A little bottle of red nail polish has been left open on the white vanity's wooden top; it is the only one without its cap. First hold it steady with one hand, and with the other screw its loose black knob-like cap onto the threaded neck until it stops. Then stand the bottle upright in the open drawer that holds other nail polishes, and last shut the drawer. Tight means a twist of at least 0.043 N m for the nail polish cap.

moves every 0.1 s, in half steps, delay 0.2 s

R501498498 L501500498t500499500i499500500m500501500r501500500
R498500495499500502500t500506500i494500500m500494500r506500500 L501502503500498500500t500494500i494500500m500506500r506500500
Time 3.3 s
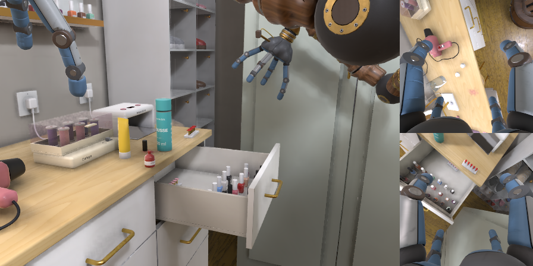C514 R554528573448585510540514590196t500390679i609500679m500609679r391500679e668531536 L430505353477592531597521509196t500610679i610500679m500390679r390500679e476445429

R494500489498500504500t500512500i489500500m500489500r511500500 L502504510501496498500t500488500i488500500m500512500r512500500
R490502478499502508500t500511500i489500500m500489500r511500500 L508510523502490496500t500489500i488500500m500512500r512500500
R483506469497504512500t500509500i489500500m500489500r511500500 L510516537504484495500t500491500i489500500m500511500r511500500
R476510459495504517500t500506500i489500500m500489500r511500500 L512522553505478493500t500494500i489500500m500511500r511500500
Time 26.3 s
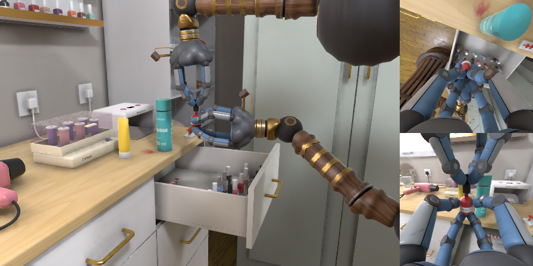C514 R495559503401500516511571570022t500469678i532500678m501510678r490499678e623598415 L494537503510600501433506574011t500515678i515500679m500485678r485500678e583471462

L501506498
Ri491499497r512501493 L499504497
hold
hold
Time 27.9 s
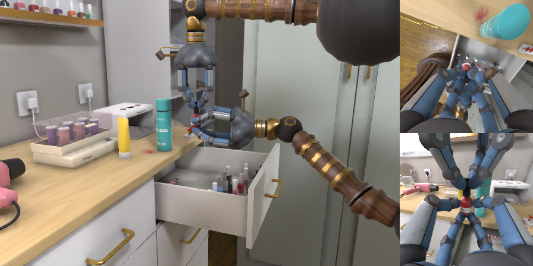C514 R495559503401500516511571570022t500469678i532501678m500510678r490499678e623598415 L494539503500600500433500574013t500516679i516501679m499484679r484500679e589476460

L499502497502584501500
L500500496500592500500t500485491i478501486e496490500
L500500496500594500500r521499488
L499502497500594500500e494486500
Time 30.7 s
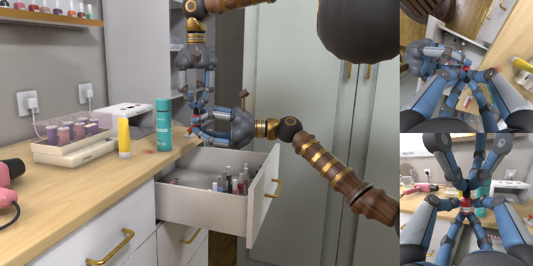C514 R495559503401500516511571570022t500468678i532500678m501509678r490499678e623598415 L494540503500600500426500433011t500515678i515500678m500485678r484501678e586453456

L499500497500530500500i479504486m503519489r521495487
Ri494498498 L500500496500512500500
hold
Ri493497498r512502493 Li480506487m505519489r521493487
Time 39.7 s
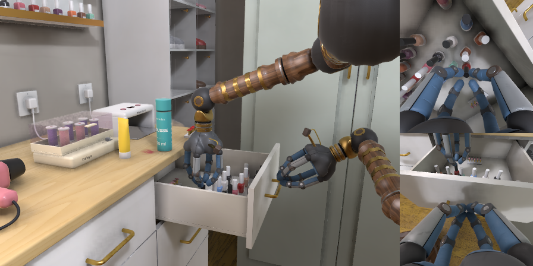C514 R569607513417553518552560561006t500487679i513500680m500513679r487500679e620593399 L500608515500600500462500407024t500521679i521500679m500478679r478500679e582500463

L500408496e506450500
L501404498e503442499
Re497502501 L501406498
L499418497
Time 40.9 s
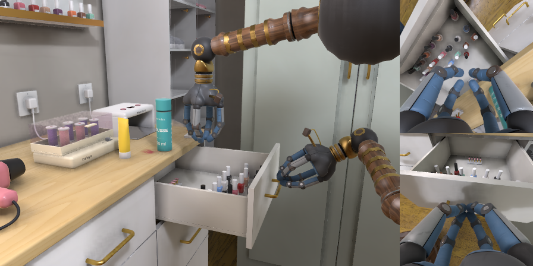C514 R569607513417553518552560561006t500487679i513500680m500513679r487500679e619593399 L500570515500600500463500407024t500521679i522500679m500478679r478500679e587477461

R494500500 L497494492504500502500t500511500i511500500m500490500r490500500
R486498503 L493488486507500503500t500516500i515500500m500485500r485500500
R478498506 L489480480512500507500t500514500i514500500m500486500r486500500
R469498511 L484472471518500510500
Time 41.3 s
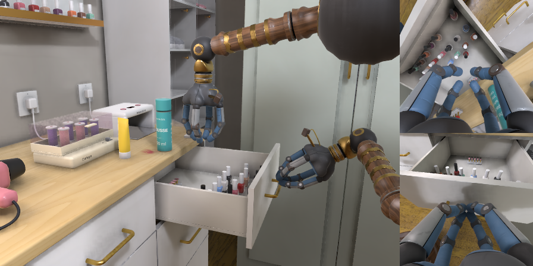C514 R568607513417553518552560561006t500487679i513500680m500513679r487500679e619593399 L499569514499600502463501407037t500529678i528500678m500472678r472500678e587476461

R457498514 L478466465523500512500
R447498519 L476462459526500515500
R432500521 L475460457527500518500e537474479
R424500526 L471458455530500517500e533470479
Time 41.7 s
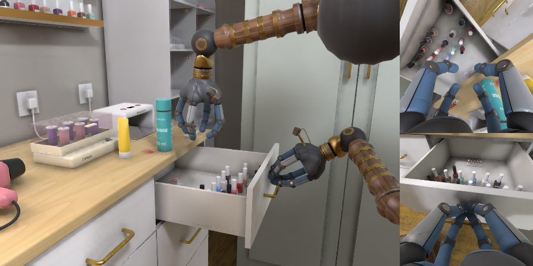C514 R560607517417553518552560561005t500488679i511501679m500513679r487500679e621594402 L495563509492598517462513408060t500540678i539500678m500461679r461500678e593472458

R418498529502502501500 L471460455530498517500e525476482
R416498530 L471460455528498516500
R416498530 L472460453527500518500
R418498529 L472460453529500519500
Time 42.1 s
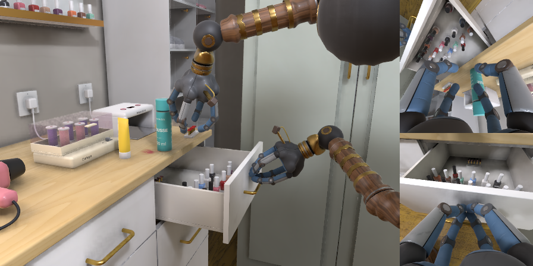C514 R544607523417553518552560560006t500488679i511501679m500513679r487500679e624597411 L488554501480590539460528413060t500540678i539500678m500461679r460500678e601465453

R420498529 L472460458528500516500
R418498529 L475464461524500515500e501514503
R418498529 L479472467521500513500e498514504
R418498529 L485478474518500510500e498516506
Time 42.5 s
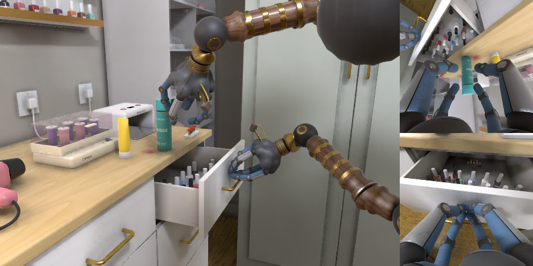C514 R526607531417553518552560560006t500488679i511501679m500513679r487500679e629600427 L481545492470577557455541421060t500540678i539500678m500461679r460500678e604467452

R418498529 L488484482513498505500e498514506
R423498528 L494492489507500503500e496508505
R428498526 L496498494
R439498522
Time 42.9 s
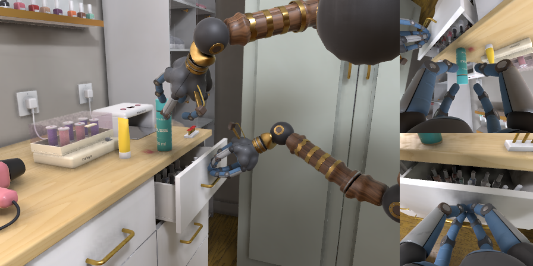C514 R508607538417553519552560560006t500488679i511501679m500513679r487500679e635600450 L478540488465568565453547425060t500540678i539500678m500461679r460500678e604469452

R452498517e496480570
R462496512e495484554 L502498496
R472498510
R475498507
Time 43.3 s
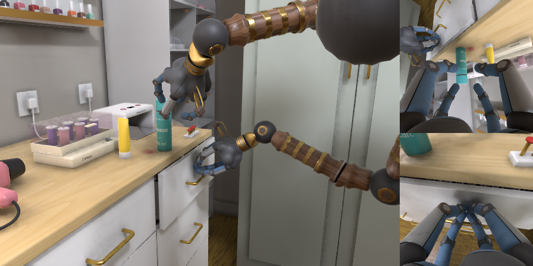C514 R495607543417553519552560560006t500488679i512500679m500513679r487500679e636595470 L478540488465567565452547426060t500540678i539500678m500461679r460500678e603470453

R479498504
R483498504
R490498502
R493498501
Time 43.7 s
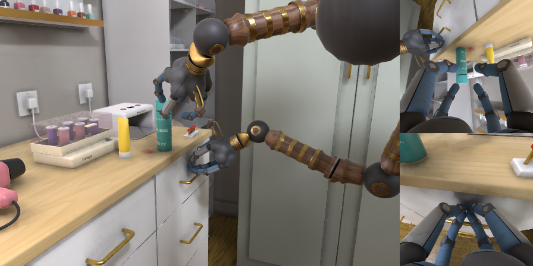C514 R490607545417553519552560560006t500488679i512501679m500513679r487500679e634593477 L478540488465567565452547426060t500540678i539500678m500461679r460500678e603469453

hold
R495498502i501498500
Rt500499500
hold
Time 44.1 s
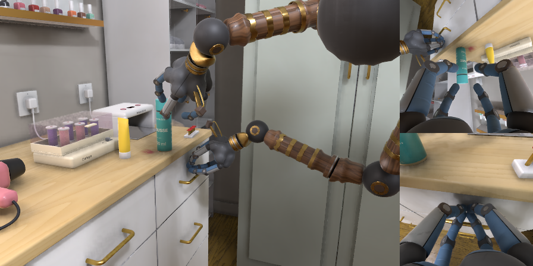C514 R490607545417553519552560561005t500489679i511501679m499514679r487501679e634593478 L478540488465567565452547426060t500540678i539500678m500461679r460500678e603470453

Rt500498501i501497501
hold
R500496500
R505492498i502496501
R519486491
R537482483t500498500i502499500m500500499r499500499
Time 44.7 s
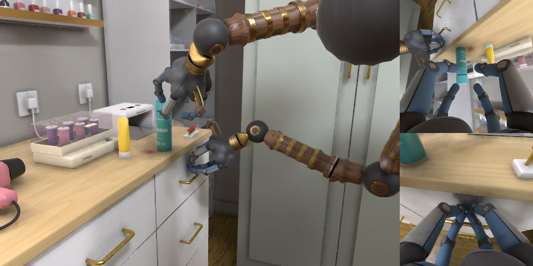C514 R490607545417553519552560561006t500488679i511501679m500514679r487500679e634593477 L478540488465567565452547426060t500540678i539500678m500461679r460500678e603470453

R553476477t500494500i507501500m500506500r493500500
R566470473t500489500i512501500m500512500r488500500
R568470472t500490500
R563472474
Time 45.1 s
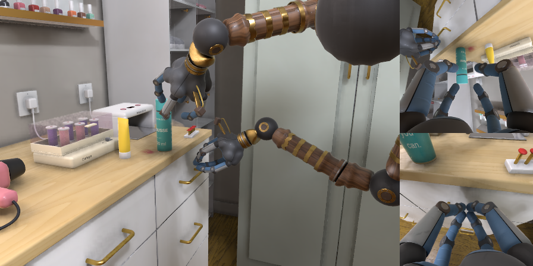C514 R499602541417552519552560561013t500483679i516499679m500516679r484500679e636596469 L478540488465567565452547426060t500540678i539500678m500461679r460500678e604470453

R545478480i503500500
R530486486m500501500
R516494494
hold
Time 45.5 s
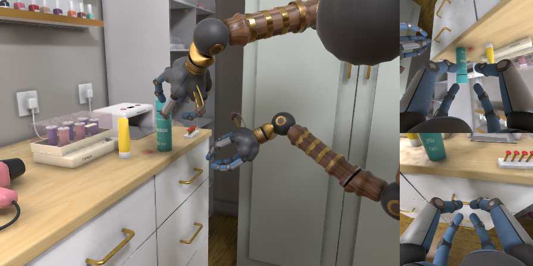C514 R511597537417552519552560561030t500475679i525500679m500525679r475500679e636600454 L478540488465567565452547426060t500540678i539500678m500461679r460500678e603470453

hold
hold
hold
hold
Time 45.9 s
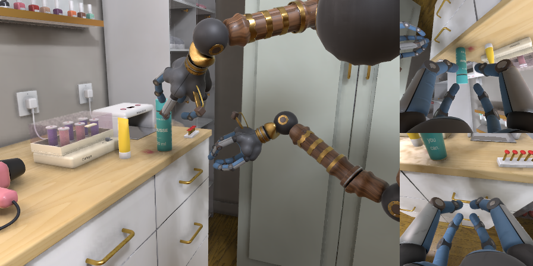C514 R512597536417552519552560561030t500475679i525500679m500525679r475500679e636600452 L478540488465567565452547426060t500540678i539500678m500461679r460500678e603470453

hold
hold
hold
hold
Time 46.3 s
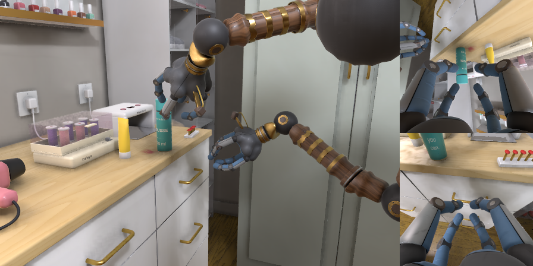C514 R512597536417553519552560561030t500475679i525500679m500525679r475500679e636600452 L478540488465567565452547426060t500540678i539500678m500461679r460500678e603470453

hold
hold
hold
hold
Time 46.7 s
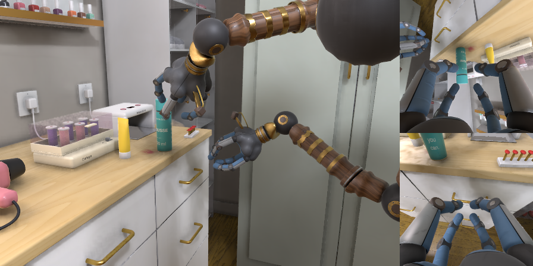C514 R512597536417553519552560561030t500475679i525500679m500525679r475500679e636600452 L478540488465567565452547426060t500540678i539500678m500461679r460500678e603470453

hold
hold
hold
hold
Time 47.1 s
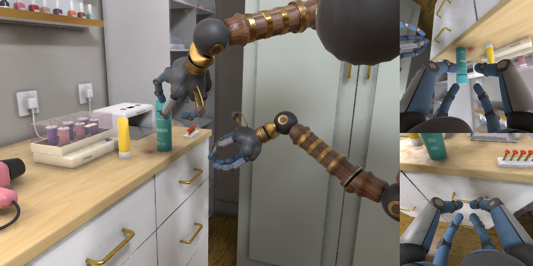C514 R512597536417553519552560561030t500475679i525500679m500525679r475500679e636600452 L478540488465567565452547426060t500540678i539500678m500461679r460500678e603470453

done
